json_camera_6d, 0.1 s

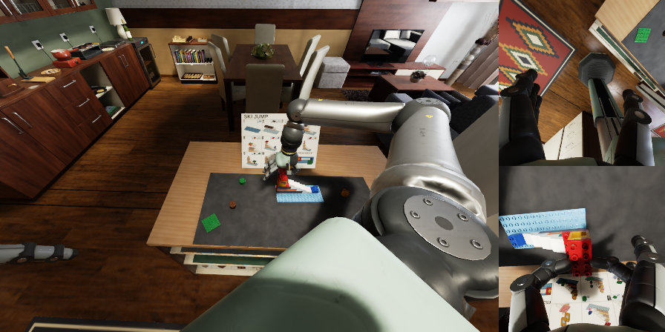R 149 40 750, -1 66 75, -100 -1 0, 25, tips 0 -23 129, 23 80 144, 0 19 130, -23 80 144. L -372 178 251, 0 67 74, 84 -40 36, 126, tips 0 76 145, 23 -74 147, 0 -74 147, -23 -74 147. Base. Head -33 48. Camera 724, 0 -67 -74
{"right": {"position": [0.149, 0.040, 0.750], "rotation": [-0.007, 0.750, -0.662, -1.000, -0.010, -0.001], "gripper": 0.025, "thumb": [0.000, -0.023, 0.129], "index": [0.023, 0.080, 0.144], "middle": [0.000, 0.019, 0.130], "ring": [-0.023, 0.080, 0.144]}, "left": {"position": [-0.372, 0.178, 0.251], "rotation": [-0.540, -0.624, 0.565, 0.842, -0.404, 0.358], "gripper": 0.126, "thumb": [0.000, 0.076, 0.145], "index": [0.023, -0.074, 0.147], "middle": [0.000, -0.074, 0.147], "ring": [-0.023, -0.074, 0.147]}, "base": [0.000, 0.000, 0.000], "head": [-0.570, 0.834]}

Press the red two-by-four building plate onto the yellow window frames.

{"right": {"position": [0.149, 0.045, 0.756], "rotation": [-0.007, 0.748, -0.664, -1.000, -0.009, 0.000], "gripper": 0.010, "thumb": [0.000, -0.005, 0.118], "index": [0.023, 0.079, 0.145], "middle": [0.000, -0.008, 0.112], "ring": [-0.023, 0.080, 0.144]}, "left": {"position": [-0.372, 0.178, 0.252], "rotation": [-0.540, -0.624, 0.565, 0.842, -0.404, 0.359], "gripper": 0.126, "thumb": [0.000, 0.076, 0.145], "index": [0.023, -0.074, 0.147], "middle": [0.000, -0.074, 0.147], "ring": [-0.023, -0.074, 0.147]}, "base": [0.000, 0.000, 0.000], "head": [-0.569, 0.834]}
